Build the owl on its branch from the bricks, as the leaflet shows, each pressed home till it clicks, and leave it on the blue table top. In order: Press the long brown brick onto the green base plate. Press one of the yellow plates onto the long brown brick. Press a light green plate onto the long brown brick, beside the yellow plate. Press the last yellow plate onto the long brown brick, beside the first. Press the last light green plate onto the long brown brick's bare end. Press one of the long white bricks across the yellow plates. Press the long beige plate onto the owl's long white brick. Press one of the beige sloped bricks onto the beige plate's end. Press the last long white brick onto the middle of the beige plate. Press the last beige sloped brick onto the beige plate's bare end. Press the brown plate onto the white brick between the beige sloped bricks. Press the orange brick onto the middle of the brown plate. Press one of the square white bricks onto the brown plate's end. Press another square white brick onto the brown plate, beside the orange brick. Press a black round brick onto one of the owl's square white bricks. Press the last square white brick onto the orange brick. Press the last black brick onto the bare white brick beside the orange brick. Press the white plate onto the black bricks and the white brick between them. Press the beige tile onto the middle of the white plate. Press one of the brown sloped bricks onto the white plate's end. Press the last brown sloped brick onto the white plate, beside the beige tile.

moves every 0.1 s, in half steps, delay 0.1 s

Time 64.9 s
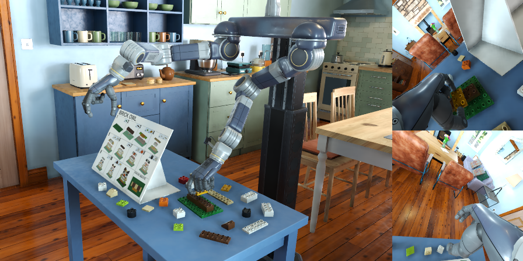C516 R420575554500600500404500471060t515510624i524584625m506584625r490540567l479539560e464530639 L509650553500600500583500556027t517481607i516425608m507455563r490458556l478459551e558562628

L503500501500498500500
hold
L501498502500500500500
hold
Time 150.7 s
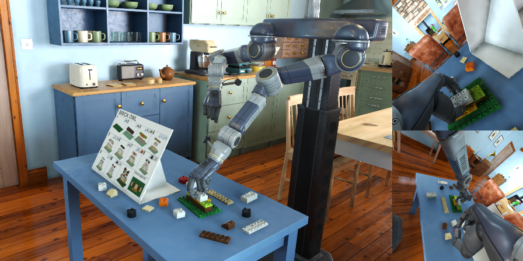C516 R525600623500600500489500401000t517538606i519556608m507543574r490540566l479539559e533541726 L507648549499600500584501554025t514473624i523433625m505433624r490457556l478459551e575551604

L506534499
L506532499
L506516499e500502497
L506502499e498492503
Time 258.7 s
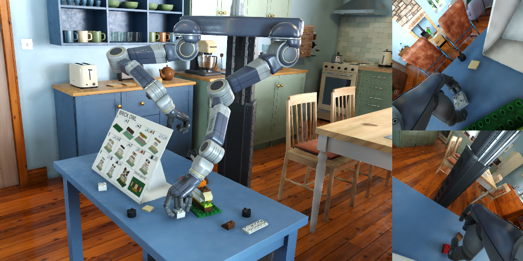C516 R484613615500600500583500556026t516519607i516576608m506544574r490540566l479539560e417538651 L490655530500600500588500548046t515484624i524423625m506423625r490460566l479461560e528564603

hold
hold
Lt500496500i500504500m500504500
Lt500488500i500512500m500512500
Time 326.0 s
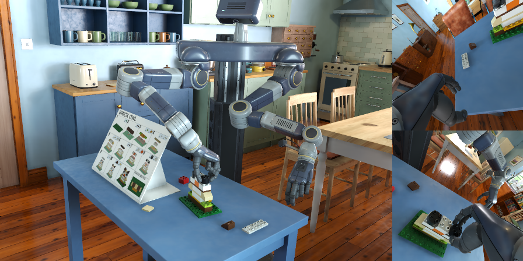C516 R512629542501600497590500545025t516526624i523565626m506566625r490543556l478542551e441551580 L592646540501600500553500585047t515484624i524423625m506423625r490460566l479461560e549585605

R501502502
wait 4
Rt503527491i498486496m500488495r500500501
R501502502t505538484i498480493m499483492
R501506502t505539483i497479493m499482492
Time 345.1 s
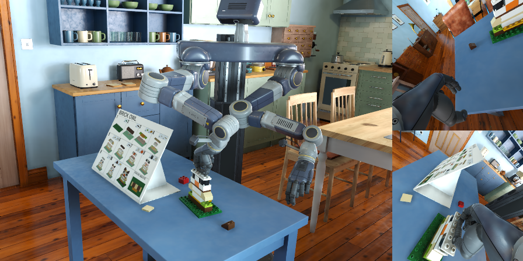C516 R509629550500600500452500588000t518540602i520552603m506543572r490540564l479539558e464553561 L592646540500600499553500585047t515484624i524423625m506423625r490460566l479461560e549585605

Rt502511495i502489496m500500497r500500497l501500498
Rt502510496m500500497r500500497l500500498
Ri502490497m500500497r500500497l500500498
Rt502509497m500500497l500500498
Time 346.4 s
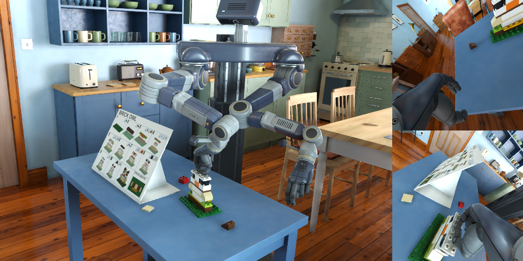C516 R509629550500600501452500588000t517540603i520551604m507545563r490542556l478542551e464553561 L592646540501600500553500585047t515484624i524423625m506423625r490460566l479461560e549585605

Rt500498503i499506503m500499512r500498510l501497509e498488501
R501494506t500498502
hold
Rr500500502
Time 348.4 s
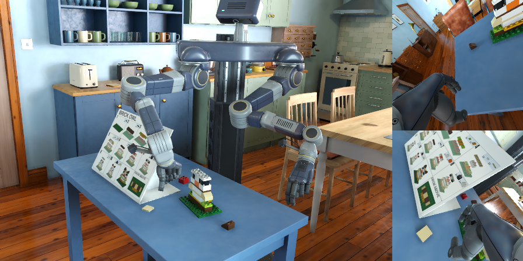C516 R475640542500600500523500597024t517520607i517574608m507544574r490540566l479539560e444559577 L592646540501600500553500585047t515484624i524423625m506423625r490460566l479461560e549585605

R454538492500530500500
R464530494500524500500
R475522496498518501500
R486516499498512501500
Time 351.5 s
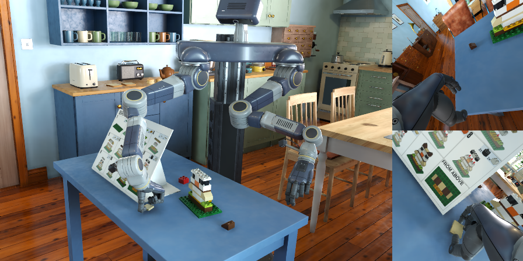C516 R462658539499600500551501586016t517525607i517567607m507544571r490540562l479539556e444571580 L592646540501600500553500585047t515484624i524423625m506423625r490460566l479461560e549585605

R536422509500520500500m500500497r500501497l500500498 L502500503
R551422512500522500500e475464521
R562428515500522500500m500500497r500501497l500501498e481466516
R570434517500522500500e483472519
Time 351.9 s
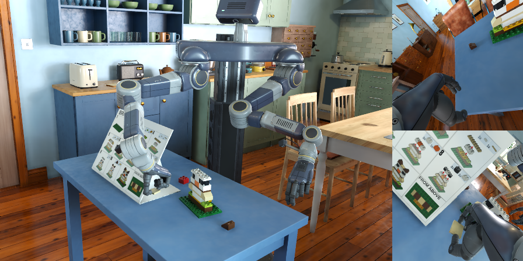C516 R469642541499600500563501578016t518525607i518567608m507544567r490541559l479539554e438562585 L592646540501600500553500585047t515484624i524423625m506423625r490460566l479461560e549585605

R576442518501524497500m500500497r500501498e490478511
R580448518501524497500m500501498l500501499
R583454518499524498500
R586460519500522500500m500501499r499501499l500501499e498490501
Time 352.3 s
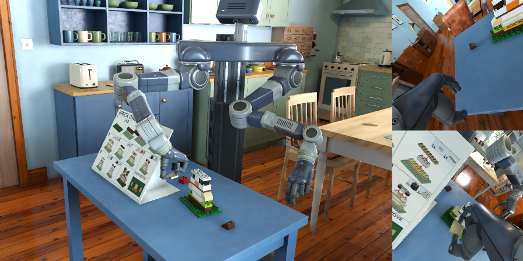C516 R485629544499600500576501565016t518525607i518567608m507544564r490542557l478541552e435556588 L592645540501600500553500585047t515484624i524423625m506423625r490460566l479461560e549585605

R583468518500522500500e503490494
R575480516499518498500e506492490
R558494512499514498500e506496490
R541504511501512497500
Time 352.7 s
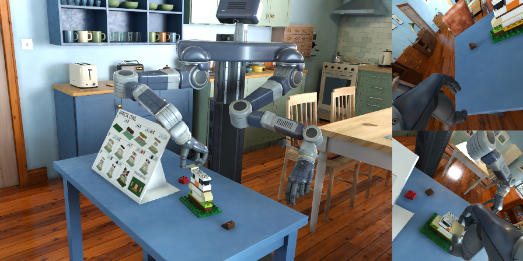C516 R503623547499600499585501553016t518525607i518567608m507545563r489542556l478542551e436554587 L592646540501600500553500585047t515484624i524423625m506423625r490460566l479461560e549585605

R523508507
R510510506500504500500
R504506502
hold
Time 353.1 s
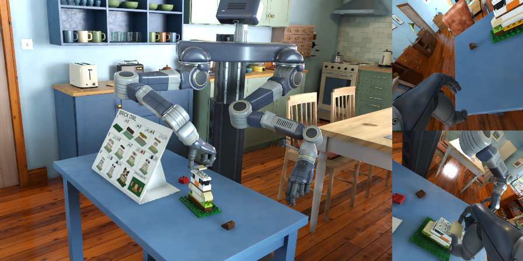C516 R509624549499600500588501547016t518525607i518567608m507545563r489542556l478542551e436555586 L592646540501600500553500585047t515484624i524423625m506423625r490460566l479461560e549585605

hold
hold
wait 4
R503508501505500504500
R502516499507500508500
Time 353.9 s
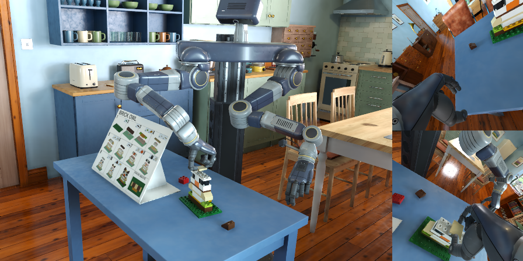C516 R509624549499600500588501547016t518525607i518567608m507545563r489542556l478542551e436555586 L592646540501600500553500585047t515484624i524423625m506423625r490460566l479461560e549585605

R502514499506498506500
R503508501
R502506503
R500506504
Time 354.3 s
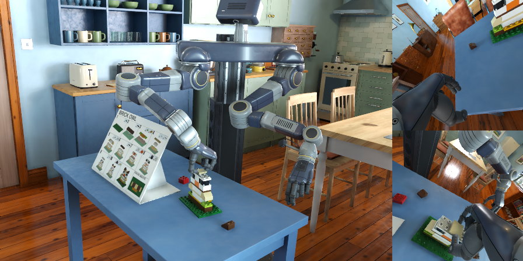C516 R509627548496600504588502548016t518525607i518567608m507545563r489542556l478542551e439556583 L592646540501600500553500585047t515484624i524423625m506423625r490460566l479461560e549585605

hold
hold
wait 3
Rt501517492i503483492
R501500502t501521490i504480489
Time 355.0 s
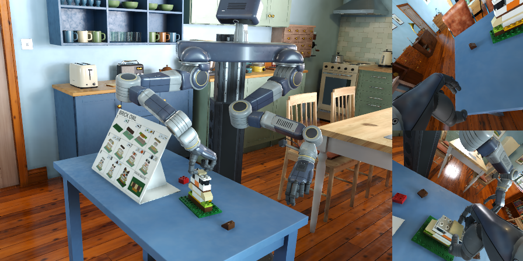C516 R509628548496600504588502548016t518525607i518567608m507545563r489542556l478542551e439557583 L592646540501600500553500585047t515484624i524423625m506423625r490460566l479461560e549585605

R501504502i504479489r500501500
R503508501t501522489
R503512501
R501516502
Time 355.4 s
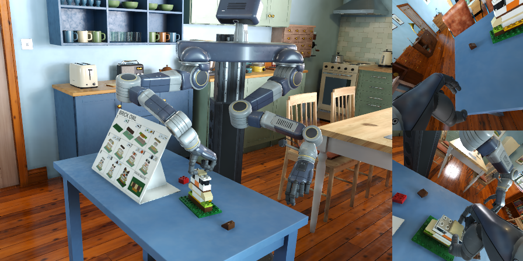C516 R509629548496600504588502548016t518525607i517567607m507545563r490543556l478542551e439557583 L592646540501600500553500585047t515484624i524423625m506423625r490460566l479461560e549585605

R501516502
R501516502
hold
R501512502
R501506502e502498496
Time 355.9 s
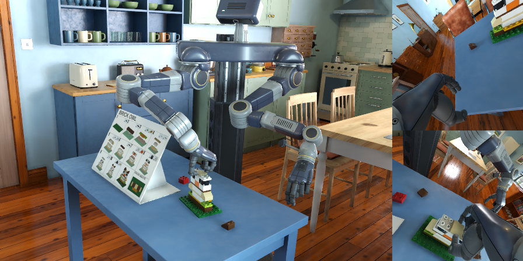C516 R509630548496600504588502548016t517525606i517567607m507545563r490543556l478542551e439558583 L592646540501600500553500585047t515484624i524423625m506423625r490460566l479461560e549585605

R501498502e501490497
R501498502e502496496
R501498502
hold
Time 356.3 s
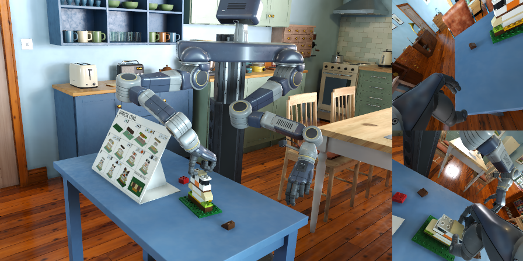C516 R509629548496600504588502548015t517526607i517566607m507545563r490543556l478542551e439557583 L592646540501600500553500585047t515484624i524423625m506423625r490460566l479461560e549585605

hold
Rt502517493i503484493
Rt500506498i501494498
Rt500499500i500501500
Rt500497500i500502500
Rt500496500i500502500
R501498502t499496500i499503500
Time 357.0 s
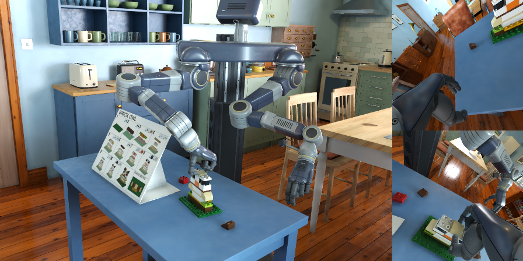C516 R509629548496600504588502548018t517524607i517568608m507545563r490543556l478542551e439557583 L592646540501600500553500585047t515484624i524423625m506423625r490460566l479461560e549585605

R501484502495500496500
R501470502490500492500i500502500m500500501r500499501l500500501
R502478503493500492500t500500499m500499505r500498503l500499504
R502492503t500501499i500501500m500498507r501497504l500499503
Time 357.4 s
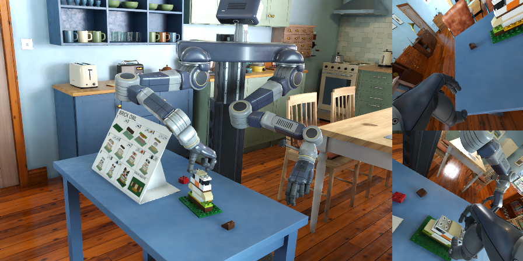C516 R509626548499600500588501548023t516520607i517571608m507545563r490543556l478542551e437556586 L592646540501600500553500585047t515484624i524423625m506423625r490460566l479461560e549585605

Rm500498508r500499506l501498505
Rm499500506l501500503
Rr500500502l500500503
Rm500500502r500500502l500500502
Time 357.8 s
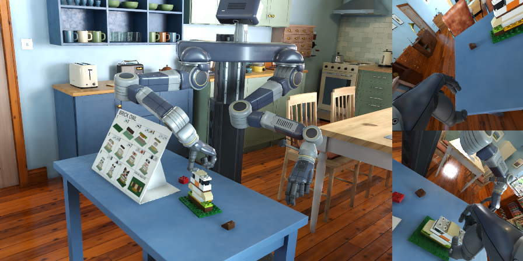C516 R509625548500600500588500548021t516521606i517572608m506543572r490541563l478540557e437556586 L592646540501600500553500585047t515484624i524423625m506423625r490460566l479461560e549585605

Rr500500502
R502500503r500500502
Rr500500502l501500501
hold
Rl501499501
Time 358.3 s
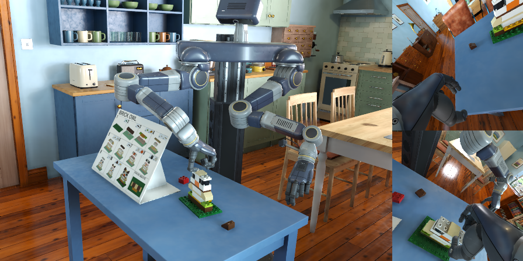C516 R509625548500600500588500548021t516521606i517572608m506543574r490540566l479540559e437557586 L592646540501600500553500585047t515484624i524423625m506423625r490460566l479461560e549585605

hold
Rt501505500i501495500
hold
Ri500495500
Rt500502500i500495500
Ri500495500
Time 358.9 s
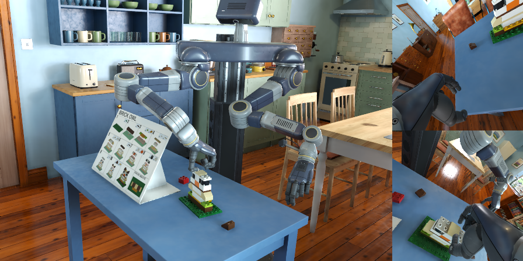C516 R509625548500600500588500548014t517526606i518567608m506543574r490540566l479539560e437557586 L592646540501600500553500585047t515484624i524423625m506423625r490460566l479461560e549585605

Rt500502500i500495500
Rt501503500i501495500
Rt501504500i501495500
Rt500504500i500495500
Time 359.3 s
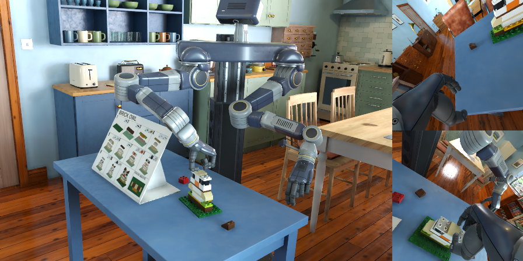C516 R509625548500600500588500548009t517528606i518561608m506543574r490540566l479539560e437557586 L592646540501600500553500585047t515484624i524423625m506423625r490460566l479461560e549585605

Rt500504500i500497500
Rt500504500
Rt500504500
Rt500504500
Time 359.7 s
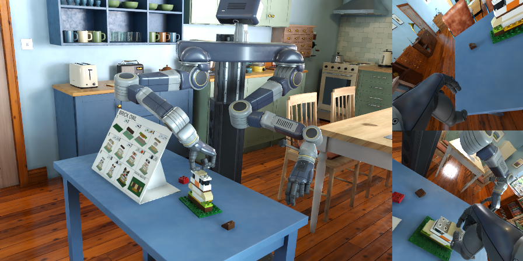C516 R509625548500600500588500548002t518533606i518557608m506543574r490540566l479539560e437557586 L592646540501600500553500585047t515484624i524423625m506423625r490460566l479461560e549585605

Rt500499500i500499500
Rt500502498i501495498m500500499r500500499l500500499
Rt500502500i500499500m500500501r500499500l500501500
R501502502t500504498i500497498m500501500r500500499l500500499
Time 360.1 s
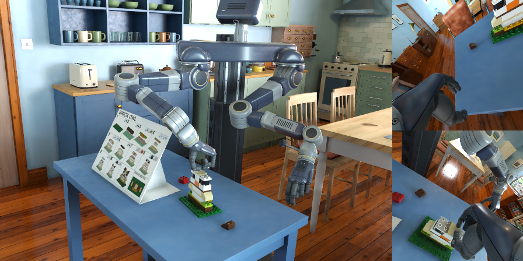C516 R509625548500600500588500548000t518536606i519555608m506543574r490540566l479539560e437557586 L592646540501600500553500585047t515484624i524423625m506423625r490460566l479461560e549585605

R502510503t500501501i500502501m500500501r500500501l500500501
R502516503
R501520502
R500522500e504506495
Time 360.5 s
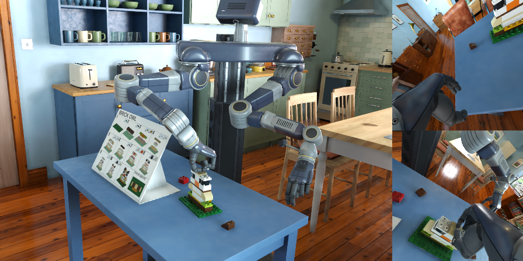C516 R509628548500600500588500548000t518538606i519555607m507543574r490540566l479539560e437558586 L592646540501600500553500585047t515484624i524423625m506423625r490460566l479461560e549585605

R498530501i499502502l500500499
R498534501r500500499
R496536500t500500501i499501502m500500499
R496536500t501504500i500497501m500500497r500500497l500500498
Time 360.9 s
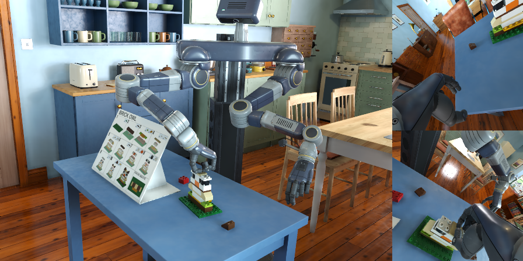C516 R510628549501600500588499548000t518539603i519554604m507543575r490540566l478539559e437558586 L592645540501600500553500585047t515484624i524423625m506423625r490460566l479461560e549585605

Rt502509497i501493499r500500497l501500497
Rt502513496i501489498m500500497r500500497
Rt502514495i502489497m500500497r500500497l501501497
Rm500500497r500500497
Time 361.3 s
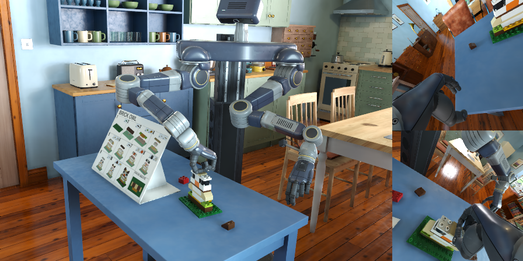C516 R510629549501600500588499548000t518541601i520553602m507543571r490540563l479539557e437559586 L592646540501600500553500585047t515484624i524423625m506423625r490460566l479461560e549585605

Rt502513495m500500497r500500497l500501498
R493536500m500500497r500500497l500500498
R495540499m500500497l500500498
Rm500500497r500501498l500501498
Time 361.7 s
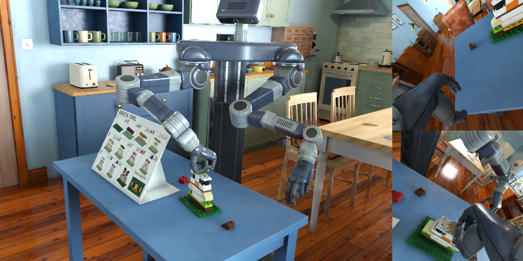C516 R510629549502600501588498548000t518541601i520553602m507543567r490540559l479540554e437559586 L592646540501600500553500585047t515484624i524423625m506423625r490460566l479461560e549585605

R493540500i502488497m500500497
R493532500t502514495m500501498r500501499l500501499
R493516500r499501499l500501499
R495500499i502487496m500501499
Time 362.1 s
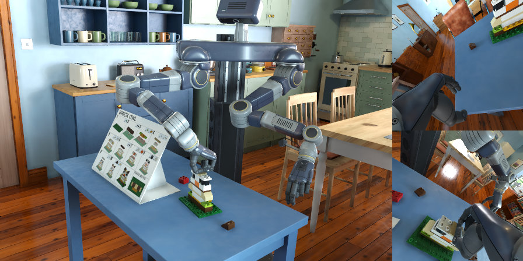C516 R510629549502600500588498548000t518541601i520553602m507544564r490541557l478541552e437559586 L592646540501600500553500585047t515484624i524423625m506423625r490460566l479461560e549585605

R496484500i502488495r500501499e497484502
R497480502t502511494i502489495r500501499
Rt500496502i499504502m500499508r500499507l501498506
R503494505
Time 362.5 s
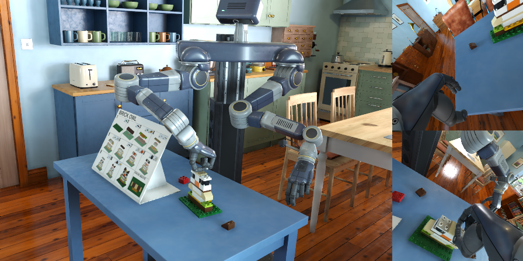C516 R509627548500600500588500548000t517542604i520552605m507545563r490542556l478542551e437557586 L592646540501600500553500585047t515484624i524423625m506423625r490460566l479461560e549585605

Ri499504502
Rr500500502
Rm499500502r500500502l500500502 L501500502
Rr500500502 Lt501501501i500498501m500502499
Rm500500502r500500502 Lt501508501i498490501m499514492
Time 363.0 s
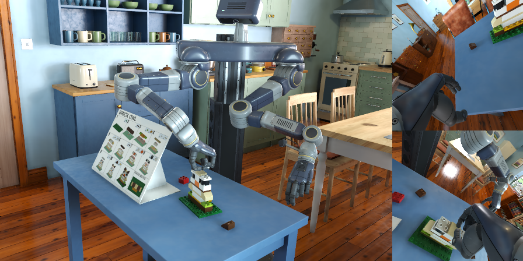C516 R509626548500600500588500548000t517538606i519556608m507543571r490540564l479540558e437556586 L592645540501600500553500585047t515484624i524423625m506423625r490460566l479461560e549585605

R502498503m500500502l500499501 Lt500518501i495481501m499526477
Rm500500502 Lt500523498i495477498m500528460
Lt500519497i494484496m500517460
Li498492498m500506477
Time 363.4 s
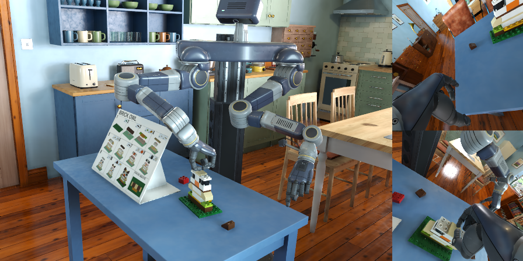C516 R509626549500600500588500548000t517538606i519557608m506543573r490540566l478539559e437556586 L592645540501600500553500585061t515502625i520402626m505451599r490460566l479461560e549585605

Li497497499m501501492
Lm501500497
hold
Lm500500499
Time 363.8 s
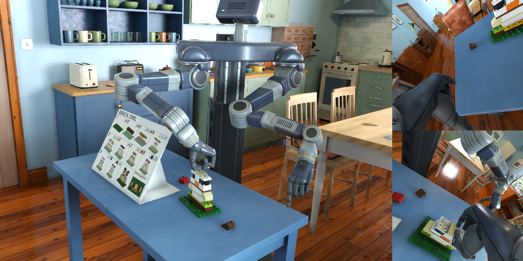C516 R509626548500600500588500548000t517538606i519557608m506543574r490540566l478539560e437556586 L592645540501600500553500585072t515512623i515394624m506456575r490460566l479461560e549585605

R501484502
R501464502
R502440503e497470502
R502422503e497458502
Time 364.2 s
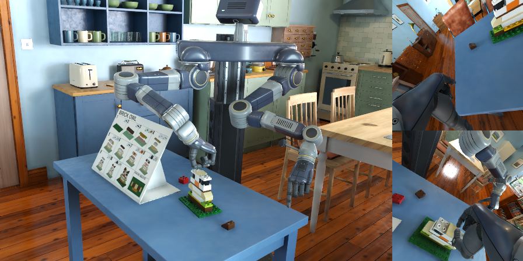C516 R509622548500600500588500548000t517538606i519557608m506543574r490540566l478539560e436555587 L592645540501600500553500585072t515512623i515394624m506456574r490460566l479461560e549585605

R501410502e499452503
R501404502e503450501
R502402503e502454503
R501402502e504456502
